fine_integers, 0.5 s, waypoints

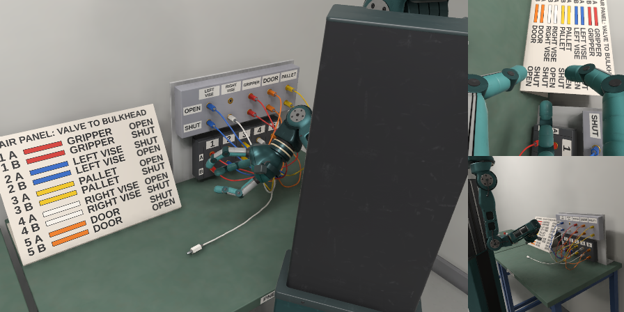R 153 330 179, -23 89 -38, 69 43 59, 54, tips 0 -35 153, 30 17 152, -31 18 153. Base. Camera -675 63 739, 83 23 -50, 29 -96 5
15287,32959,17873,-6834,-20986,-12437,5388,0,-3511,15257,3024,1746,15238,-3091,1785,15269,0,0,0

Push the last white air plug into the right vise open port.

9505,33571,6424,-1426,-21975,-8465,5376,0,-3459,15306,3007,1752,15244,-3047,1802,15262,1,0,3
